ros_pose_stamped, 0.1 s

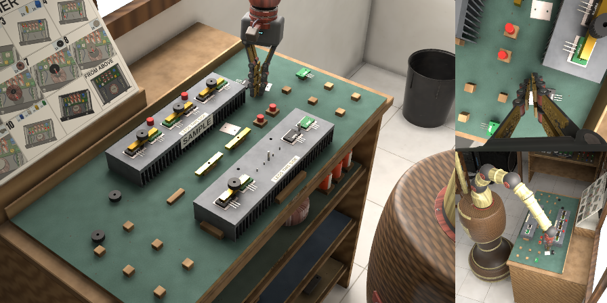R 222 -619 34, 10 14 -98, 83 -56 0, 4. Base. Camera 616 502 890, -20 -72 -67, -96 28 -2
pose: {position: {x: 0.2218, y: -0.6190, z: 0.0340}, orientation: {x: -0.879, y: -0.469, z: -0.078, w: 0.040}}
gripper: {position: 0.0036}
base: {forward: 0.0000, left: 0.0000, turn_left: 0.000}

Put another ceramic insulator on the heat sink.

pose: {position: {x: 0.2189, y: -0.6298, z: 0.0321}, orientation: {x: -0.920, y: -0.383, z: -0.081, w: 0.033}}
gripper: {position: 0.0068}
